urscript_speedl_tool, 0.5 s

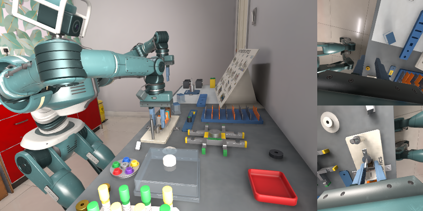R -21 257 617, 0 100 1, -96 0 29, 26. L 18 143 960, -1 100 1, 95 1 -30, 30. Base. Camera 290, -2 29 96, 100 8 0

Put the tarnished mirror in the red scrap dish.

speedl(in_tool([0.000, 0.000, 0.004, 0.00, 0.00, 0.00]), a=5) # right
rq_move(203) # right
speedl(in_tool([0.000, 0.000, 0.000, 0.00, 0.00, 0.00]), a=5) # left
rq_move(186) # left
set_base([0.000, 0.000, 0.000])
